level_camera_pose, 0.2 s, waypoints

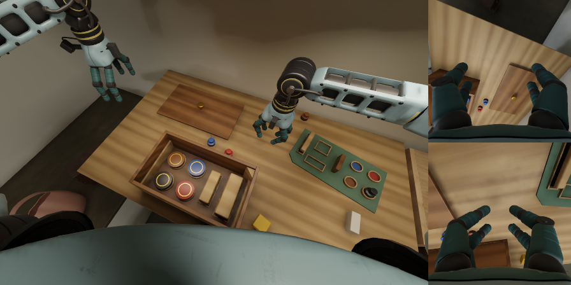R 184 469 304, 1 100 -1, 83 -2 -56, 30, tips 19 -23 131, 19 24 131, -19 24 131, -19 -23 131. L -292 357 417, 0 100 0, 9 0 100, 104, tips 18 60 131, 19 -60 131, -19 -60 132, -19 60 131. Base. Camera 1351, 0 87 50, 100 0 0
R546617326501600499583498444030t500500500i500500500m500500500r500500500 L427589354500600500509500600104t500500500i500500500m500500500r500500500 B500500500

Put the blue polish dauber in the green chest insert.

R529617325500600500585500448030 Lr500500501
